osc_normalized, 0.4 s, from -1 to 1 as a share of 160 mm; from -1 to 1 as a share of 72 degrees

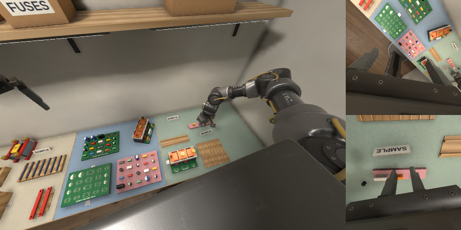R 483 -389 86, 7 1 -100, -12 99 0, 30. L 420 290 559, 0 0 -100, 50 -87 0, 110. Base. Head -20 52. Camera 120 -26 796, 58 -21 -79, -34 -94 0

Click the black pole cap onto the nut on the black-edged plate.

[0.256, -0.532, -0.102, -0.003, -0.010, -0.196, 0.46, 0.000, 0.000, 0.000, 0.000, 0.000, 0.000, -1.00, 0.000, 0.000, 0.000, 0.000, 0.000]
